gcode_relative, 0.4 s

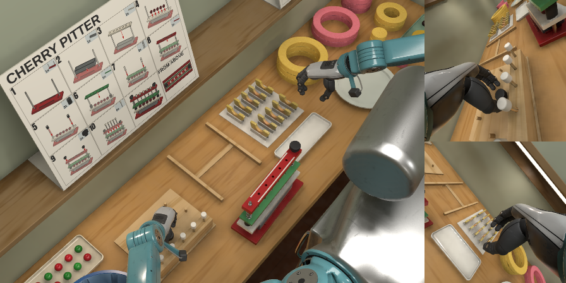R 397 -353 203, 7 1 -100, 97 23 7, 41, tips 15 19 125, 24 75 125, 7 75 126. L 474 168 39, 4 -7 -100, -53 85 -8, 38, tips 15 -20 124, 23 -73 126, 6 -73 125. Base. Camera -44 588 1383, 38 -44 -82, -76 -65 0

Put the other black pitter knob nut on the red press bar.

T1 G91 G1 X0.0 Y0.0 Z0.0 A0.0 B0.0 C0.0 S41.9
T2 G91 G1 X-0.8 Y0.4 Z-6.0 A0.0 B0.0 C0.0 S36.7
T2 M100 (thumb) -0.2 -2.0 0.0
T2 M100 (index) 0.0 2.5 0.0
T2 M100 (middle) 0.0 3.1 -0.1
